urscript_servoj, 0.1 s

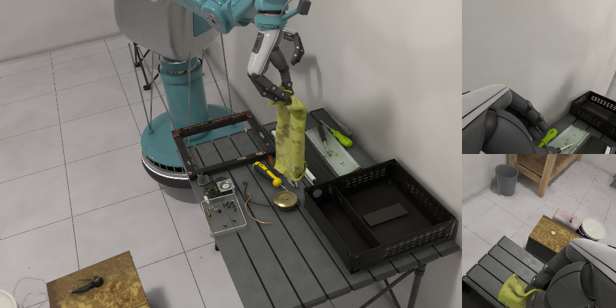R joints 89 16 30 56 -42 -109 91, 642 -549 393, 47 12 -87, -59 -69 -42, 0, tips 11 38 125, 21 49 125, 3 54 128. L joints 19 4 -50 115 -23 -55 90, 474 -91 217, 28 -74 -61, -95 -31 -5, 20, tips 15 -29 124, 21 -64 125, 4 -64 125. Torso joints 134. Camera 947 -1327 906, -39 68 -62, 90 43 -10
servoj([1.5589, 0.2773, 0.5271, 0.9769, -0.7405, -1.9035, 1.5911]) # right
rq_move(255) # right
set_thumb([0.011, 0.038, 0.125]) # right
set_index([0.021, 0.049, 0.125]) # right
set_middle([0.003, 0.054, 0.128]) # right
servoj([0.3233, 0.0648, -0.8750, 2.0127, -0.4026, -0.9671, 1.5707]) # left
rq_move(201) # left
set_thumb([0.015, -0.029, 0.124]) # left
set_index([0.021, -0.064, 0.125]) # left
set_middle([0.004, -0.064, 0.125]) # left
set_torso([0.134])

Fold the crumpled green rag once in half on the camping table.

servoj([1.6370, 0.3245, 0.5490, 0.8334, -0.7362, -1.8726, 1.6582]) # right
set_thumb([0.020, 0.079, 0.105]) # right
set_index([0.019, 0.026, 0.113]) # right
set_middle([0.005, 0.037, 0.118]) # right
servoj([0.3235, 0.0646, -0.8751, 2.0134, -0.4020, -0.9685, 1.5700]) # left
set_index([0.021, -0.065, 0.125]) # left
set_middle([0.004, -0.065, 0.125]) # left
